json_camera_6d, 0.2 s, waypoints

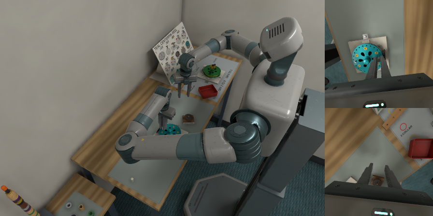R 133 -82 1485, 0 68 73, 99 -11 10, 45. L 3 108 1354, 1 68 73, -87 -35 34, 12. Base. Camera 1139, -1 -68 -73
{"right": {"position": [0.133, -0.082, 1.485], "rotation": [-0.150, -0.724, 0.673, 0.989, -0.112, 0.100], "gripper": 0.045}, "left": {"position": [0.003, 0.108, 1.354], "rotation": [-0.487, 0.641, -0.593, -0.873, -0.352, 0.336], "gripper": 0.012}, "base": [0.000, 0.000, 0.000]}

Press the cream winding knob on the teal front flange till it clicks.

{"right": {"position": [0.133, -0.082, 1.485], "rotation": [-0.150, -0.724, 0.673, 0.989, -0.112, 0.100], "gripper": 0.045}, "left": {"position": [0.003, 0.105, 1.352], "rotation": [-0.488, 0.640, -0.594, -0.873, -0.353, 0.336], "gripper": 0.000}, "base": [0.000, 0.000, 0.000]}
